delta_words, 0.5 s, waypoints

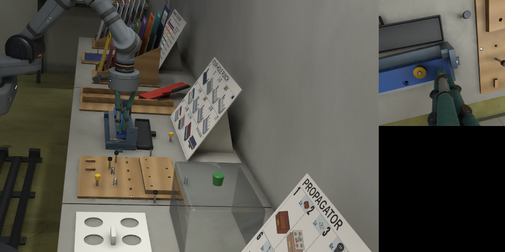R -158 677 1716, 0 100 -1, 64 0 -77, 10. Base. Camera 742, 4 35 93, 99 -12 0

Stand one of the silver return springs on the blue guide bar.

R left 2 down 1 away 1 tipaway 1 close 4 B500500500
